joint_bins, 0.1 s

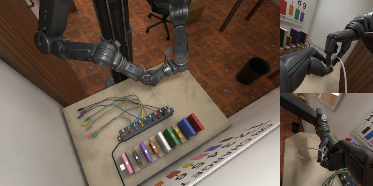R joints -10 36 -14 131 46 -65 0, 361 -131 163, -6 22 -97, 79 60 9, 1, tips 13 29 104, 13 48 105, 5 38 53, -9 34 48, -18 34 44. L joints 21 8 -44 76 96 -62 -16, 364 -125 146, -70 -60 -40, -61 79 -12, 1, tips 17 -31 105, 13 -51 106, 5 -37 56, -9 -35 50, -18 -34 45. Torso joints 936. Base. Camera 671 -340 759, -35 25 -90, 57 82 1

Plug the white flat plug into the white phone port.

128 128 128 128 128 128 128 2 128 128 128 128 128 128 128 128 128 128 129 127 128 129 127 128 128 128 128 128 128 128 31 127 129 128 128 128 128 128 128 129 128 128 129 128 128 128 128 128 128 128
